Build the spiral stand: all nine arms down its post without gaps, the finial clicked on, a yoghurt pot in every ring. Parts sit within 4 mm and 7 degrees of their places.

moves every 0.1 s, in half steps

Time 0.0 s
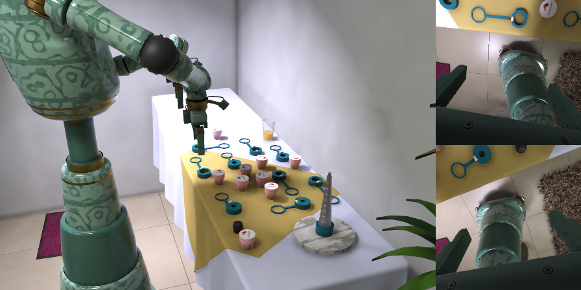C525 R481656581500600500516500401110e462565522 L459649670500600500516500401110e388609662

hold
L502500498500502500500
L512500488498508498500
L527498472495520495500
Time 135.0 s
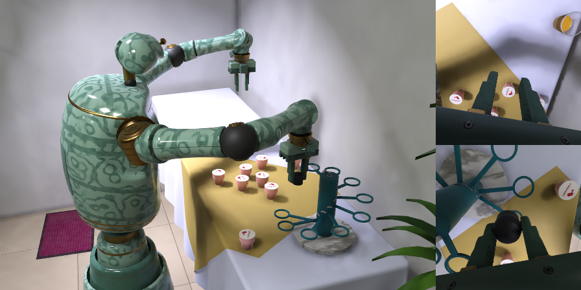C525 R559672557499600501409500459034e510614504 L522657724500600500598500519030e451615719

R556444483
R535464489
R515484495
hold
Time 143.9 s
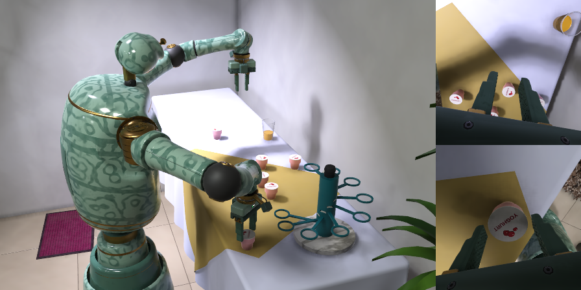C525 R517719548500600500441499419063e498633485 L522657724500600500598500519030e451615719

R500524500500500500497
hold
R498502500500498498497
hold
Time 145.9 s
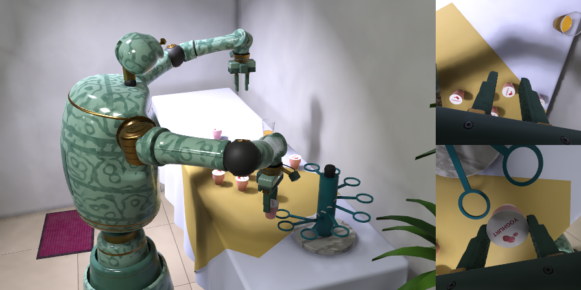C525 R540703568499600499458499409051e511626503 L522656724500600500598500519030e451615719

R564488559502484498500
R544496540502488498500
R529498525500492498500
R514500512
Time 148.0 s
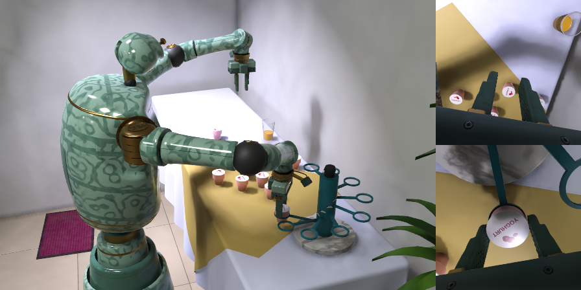C525 R548715574500600500465500406067e516633516 L522657724500600500598500519030e451615719

R500500500
hold
R498494500
R498492500
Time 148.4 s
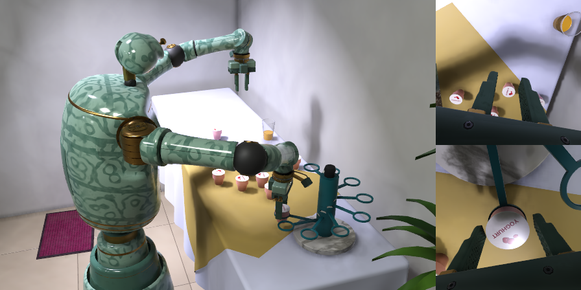C525 R548715575499600500465500406067e516633516 L522656724500600500598500519030e451615719

R500486500
R500476498
R500468498
R498464500
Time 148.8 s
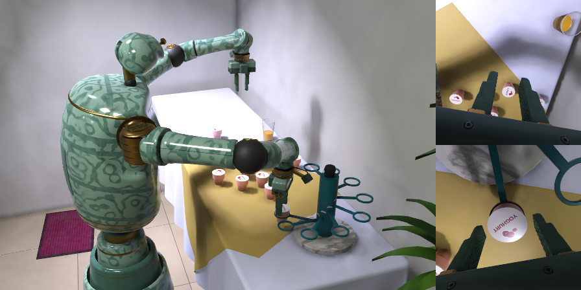C525 R549711574500600500464500407067e516631515 L522656724500600500598500519030e451615719

R499466515
R496472533
R495480562
R491490591
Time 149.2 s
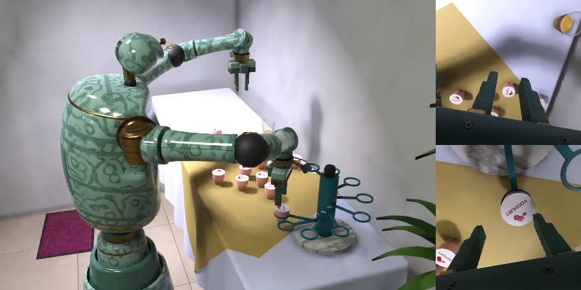C525 R548705582500600500465500406067e518628520 L522656724500600500598500519030e451615719

R489500612
R489506624
R489512624
R489514614
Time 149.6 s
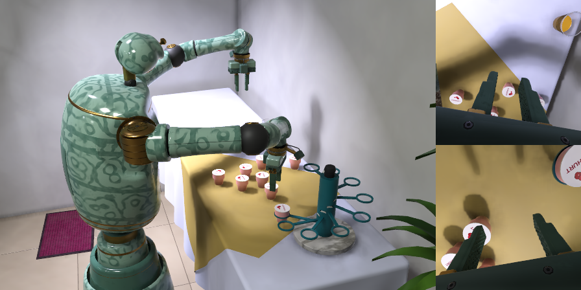C525 R546706607499600500464499407067e520631543 L522657725500600500598500519030e451615719

R491510591
R493506560502500498500
R496504533
hold
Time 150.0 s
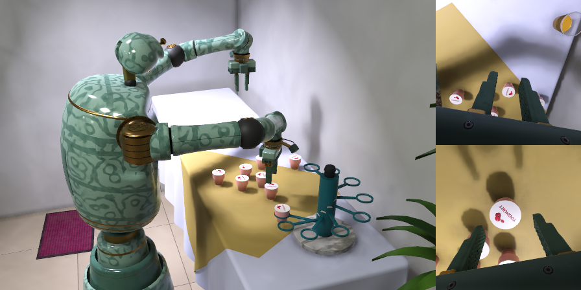C525 R545708621500600500464500407067e518634557 L522657725500600500598500519030e451615719

R500500502
hold
hold
R498516500
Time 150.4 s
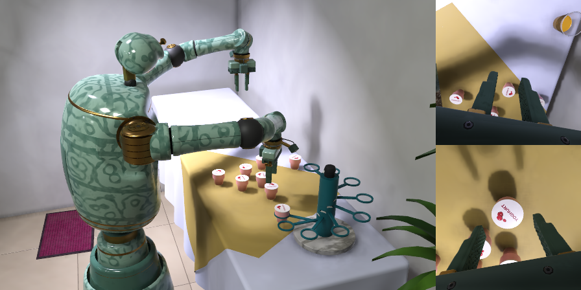C525 R545708622500600500464500407067e518634557 L522657724500600500598500519030e451615719

R498534500
R498550502
R498554502500502500497
R498542500
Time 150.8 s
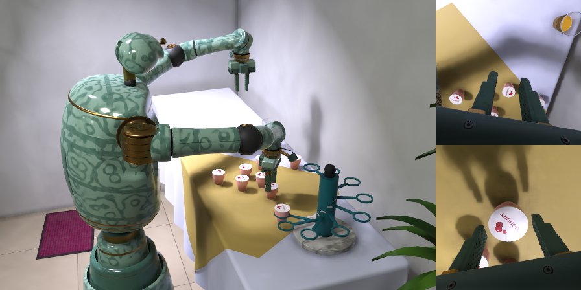C525 R545719622500600500464500407064e517640559 L522657725500600500598500519030e451615719

R498524500500500498497
R500510500
R500502500500500500497
hold
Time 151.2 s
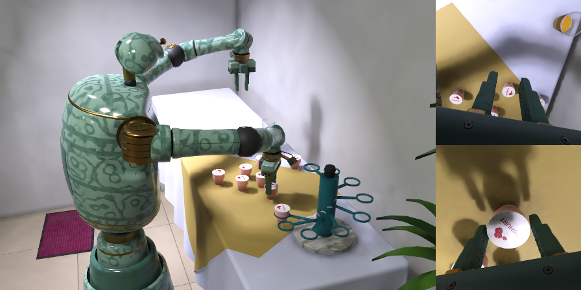C525 R545721622500600500464500407057e517642560 L522656724500600500598500519030e451615719

R498498498502500500497
hold
R500498500500500500497
R500498500
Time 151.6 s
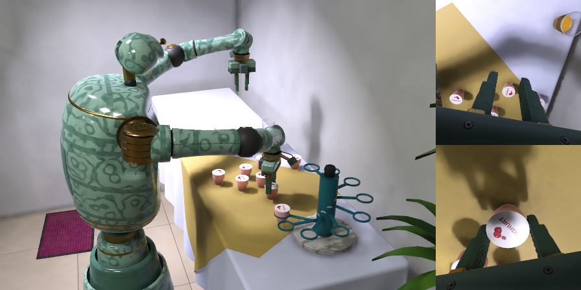C525 R545721622500600500464500407052e517642560 L522657724500600500598500519030e451615719

R498500500500500500497
hold
R500496498
R499488494
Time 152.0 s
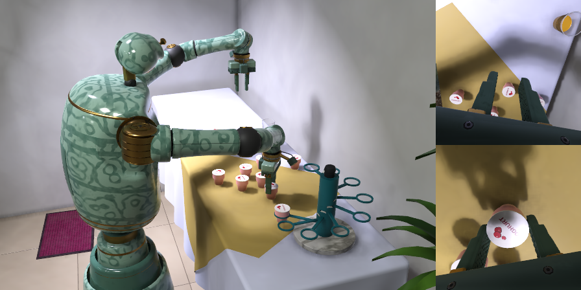C525 R545721622500600501464501407050e517642560 L522657724500600500598500519030e451615719

R500476488
R500460469
R502446449
R504436424
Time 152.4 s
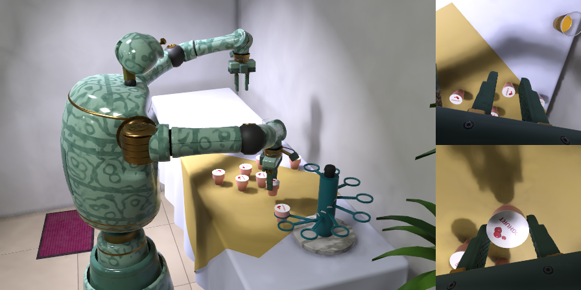C525 R545712614500600501464501407050e519636552 L522657725500600499598500519030e451615719

R504432404
R505438389
R506448381
R507460375
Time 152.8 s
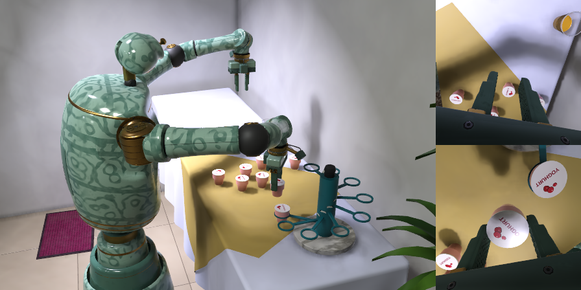C525 R546700591501600501464501407050e519626529 L522657724500600499598500519030e451615719

R506472369
R505486367
R506496371498500500500
R505500385
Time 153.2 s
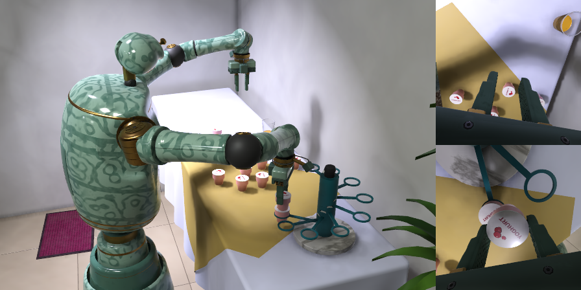C525 R548697563501600501464501407050e512623506 L522657724500600499598500519030e451615719

R504502404
R503502432
R502502457
R500500478
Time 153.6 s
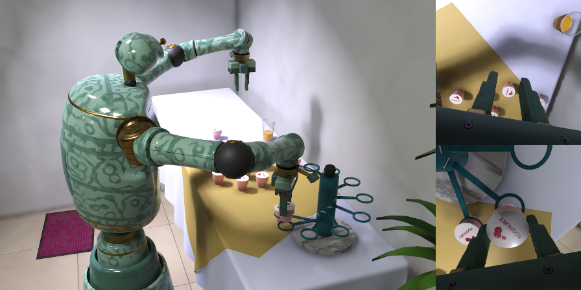C525 R548698551500600501464501407050e506623495 L522656724500600500598500519030e451615719

hold
hold
hold
R500510502
R498522502
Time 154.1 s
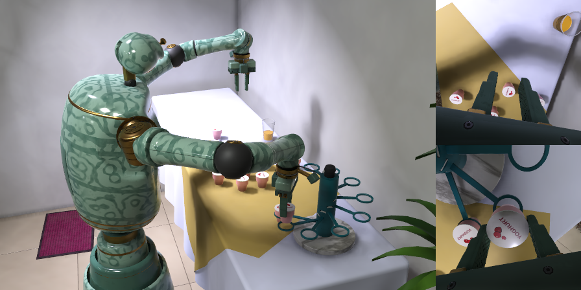C525 R548699550500600500464501407050e506624495 L522656724500600500598500519030e451615719

R498534500
R500538500
R500538500
R498534500498500500500
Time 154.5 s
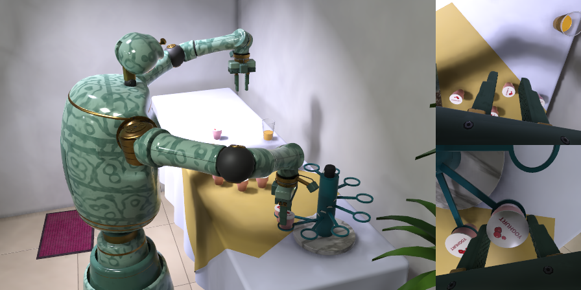C525 R548707551500600500464500407050e507627496 L522656724500600500598500519030e451615719

R498524500
R498514500500500500500
hold
hold
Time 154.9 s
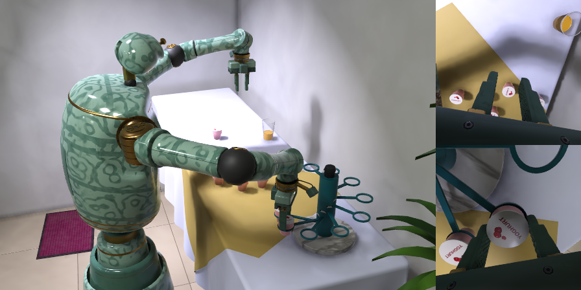C525 R548710551500600500464500407050e508629497 L522656724500600500598500519030e451615719

hold
R500502498500500500516
hold
hold
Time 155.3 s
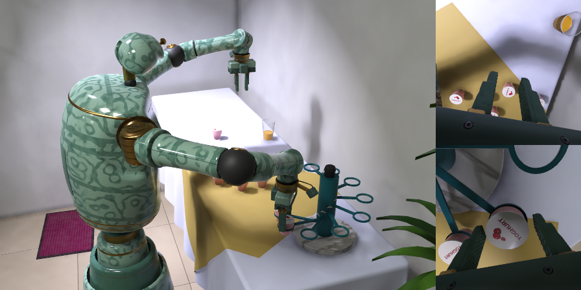C525 R548711551500600500464500407066e507629497 L522657724500600500598500519030e451615719

R498498500
R498496500
R498492500
R500488500
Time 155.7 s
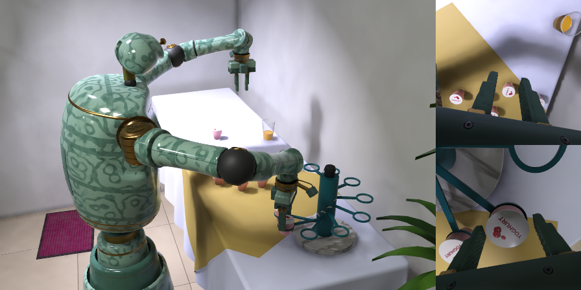C525 R548710551500600500464500407066e507629497 L522656724500600500598500519030e451615719

R500480500
R500472500
R498466500
R497464505
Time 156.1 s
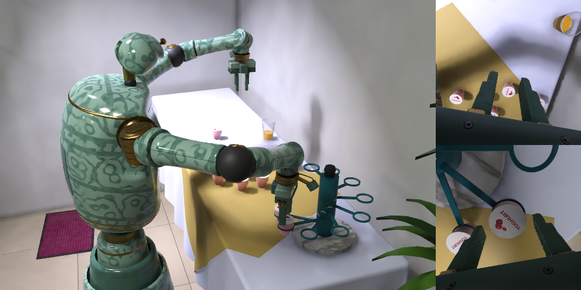C525 R548704551500600500464500407066e507626496 L522656724500600500598500519030e451615719

R490468522e504478509
R483476548
R472488579
R463496603
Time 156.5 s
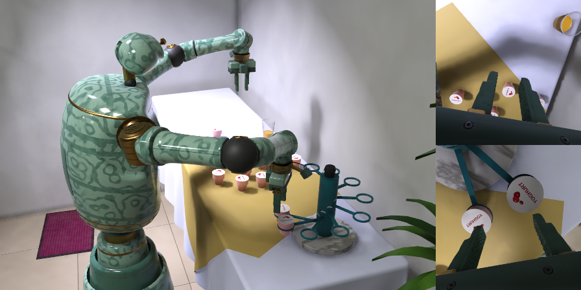C525 R544700563500600500464500407066e510623501 L522656724500600500598500519030e451615719

R457504618
R456510624
R455514627
R454516625
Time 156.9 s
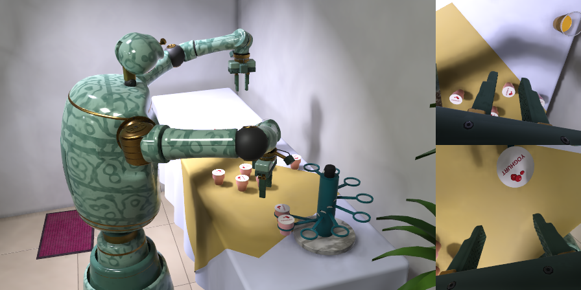C525 R535702590500600499464499407066e517625521 L522657724500600500598500519030e451615719

R456516624
R454516625
R454514625
R456514624
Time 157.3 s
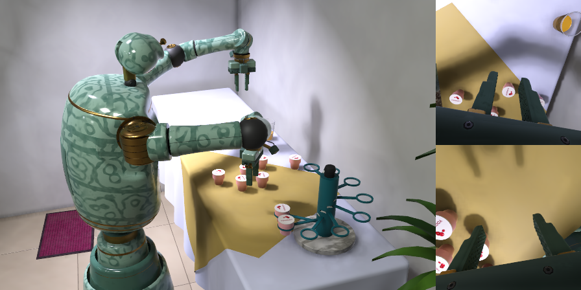C525 R526706616500600499464499407066e520629545 L522657724500600500598500519030e451615719

R458514620
R463512605
R474510576
R483506550
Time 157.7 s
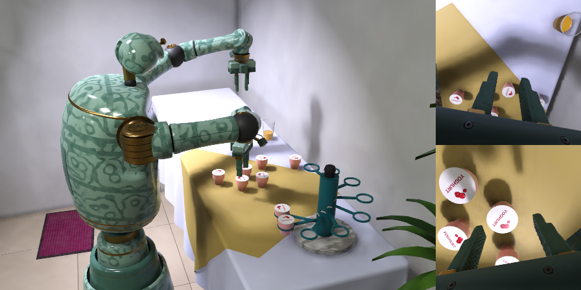C525 R519708636500600499464499407066e515633566 L522657725500600500598500519030e451615719

R494502523
hold
R500498500
hold
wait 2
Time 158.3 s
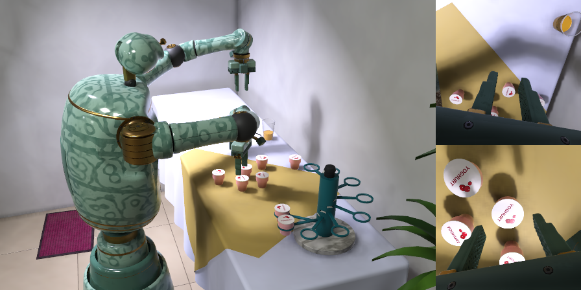C525 R518708638500600500464500407066e514633569 L522657725500600500598500519030e451615719

R502500498
hold
hold
R500498500
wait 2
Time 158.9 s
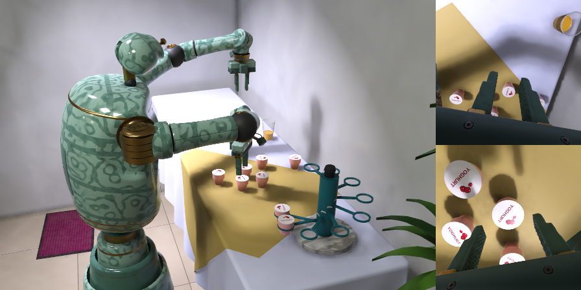C525 R519708638500600500464500407066e514633569 L522657724500600500598500519030e451615719

R498514500
R496532501
R496548501
R496554503500500500497
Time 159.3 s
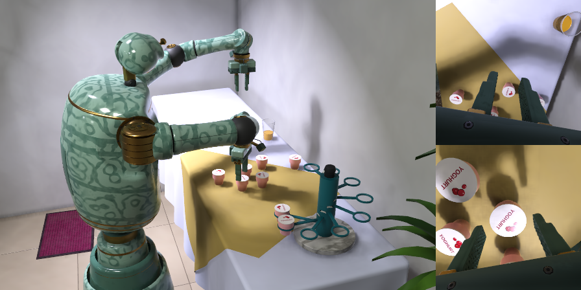C525 R518716638500600500464500407066e514637570 L522657724500600500598500519030e451615719

R496542501
R498524500502500500497
R500508500
R500502498500500500497
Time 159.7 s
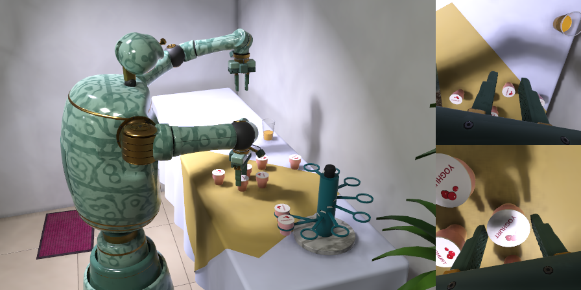C525 R518721639500600500464500407058e513641571 L522656724500600500598500519030e451615719

hold
R500500500500500500497
hold
R498498498500500500497
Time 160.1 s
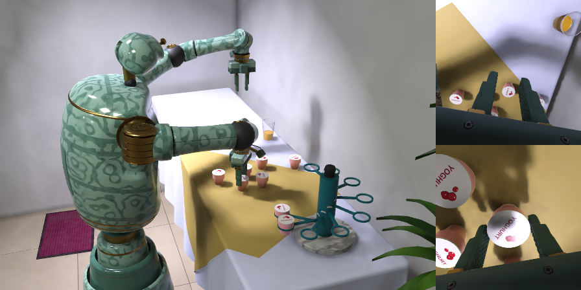C525 R518721638500600500464500407052e513641571 L522657724500600500598500519030e451615719

R498498498
R500498500500500500497
hold
R500496498
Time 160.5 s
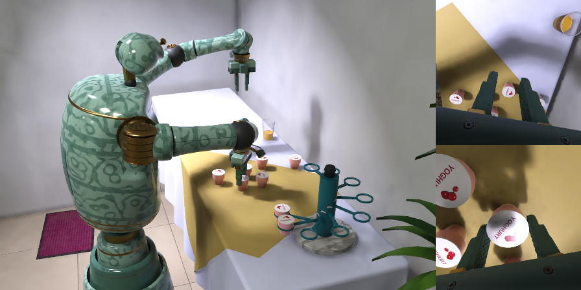C525 R518721638500600500464500407051e513641571 L522657725500600500598500519030e451615719

R501488496
R504476489
R509460472
R518448454
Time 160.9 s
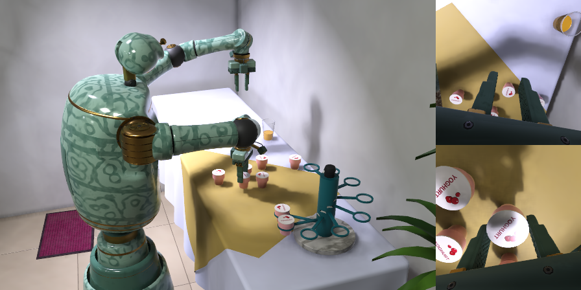C525 R520715634500600500464500407050e515638567 L522657725500600499598500519030e451615719

R531442429
R540440409
R545448394
R548458387
